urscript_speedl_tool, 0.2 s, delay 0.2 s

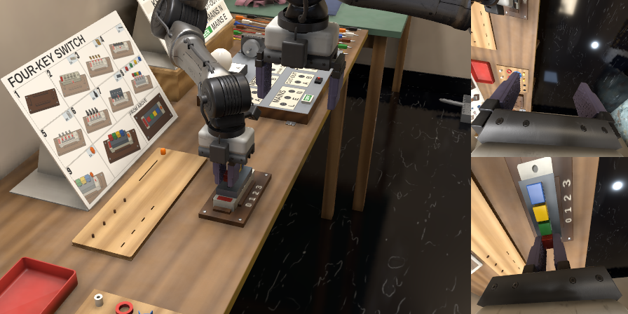R -16 650 975, 0 100 0, 94 0 -35, 15. L 93 387 803, 0 100 0, 94 0 -34, 94. Base. Camera 1528, 0 53 85, 100 0 0

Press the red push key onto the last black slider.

speedl(in_tool([0.000, -0.001, 0.017, 0.00, 0.00, 0.00]), a=5) # right
rq_move(254) # right
speedl(in_tool([0.000, 0.000, 0.000, 0.00, 0.00, 0.00]), a=5) # left
rq_move(0) # left
set_base([0.000, 0.000, 0.00])
